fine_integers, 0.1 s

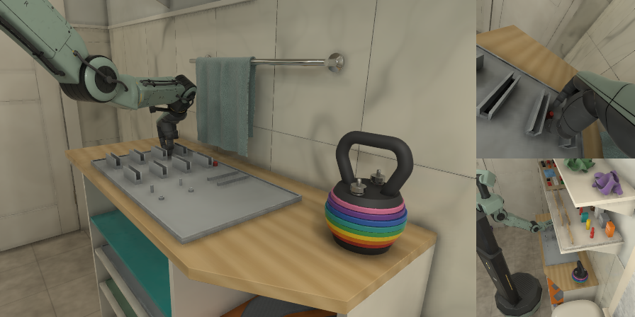R 764 -103 36, 4 3 -100, 79 62 5, 18, tips 20 30 148, 20 82 150, 8 53 89, -13 48 80. Base. Camera -331 -515 345, 95 13 -29, 14 -99 1
76415,-10338,3590,13646,28055,655,1830,1962,3016,14827,2015,8244,14996,836,5270,8897,-1327,4833,7973,0,0,0

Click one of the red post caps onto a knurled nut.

76341,-10278,2914,13663,28026,645,1431,1960,3310,14827,2065,7804,14995,828,5240,8857,-1325,4832,7982,-13,1,-1
